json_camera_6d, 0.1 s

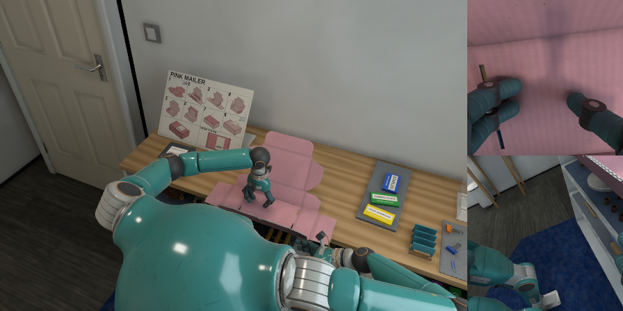R 182 320 1198, -80 11 59, 55 -27 79, 126, tips 0 -75 145, 12 74 147, -12 74 147. L 94 173 1409, 3 71 70, 82 38 -43, 42, tips 0 29 144, 12 -29 147, -12 -32 146. Base. Camera 1890, -1 -76 -65
{"right": {"position": [0.182, 0.320, 1.198], "rotation": [-0.245, -0.956, -0.159, 0.552, -0.273, 0.788], "gripper": 0.126, "thumb": [0.000, -0.075, 0.145], "index": [0.012, 0.074, 0.147], "middle": [-0.012, 0.074, 0.147]}, "left": {"position": [0.094, 0.173, 1.409], "rotation": [0.576, -0.588, 0.568, 0.817, 0.384, -0.430], "gripper": 0.042, "thumb": [0.000, 0.029, 0.144], "index": [0.012, -0.029, 0.147], "middle": [-0.012, -0.032, 0.146]}, "base": [0.000, 0.000, 0.000]}

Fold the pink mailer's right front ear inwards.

{"right": {"position": [0.183, 0.319, 1.199], "rotation": [-0.248, -0.956, -0.159, 0.551, -0.274, 0.789], "gripper": 0.126, "thumb": [0.000, -0.075, 0.146], "index": [0.012, 0.075, 0.146], "middle": [-0.012, 0.074, 0.147]}, "left": {"position": [0.092, 0.182, 1.416], "rotation": [0.579, -0.585, 0.568, 0.815, 0.389, -0.430], "gripper": 0.043, "thumb": [0.000, 0.030, 0.146], "index": [0.012, -0.029, 0.147], "middle": [-0.012, -0.030, 0.147]}, "base": [0.000, 0.000, 0.000]}
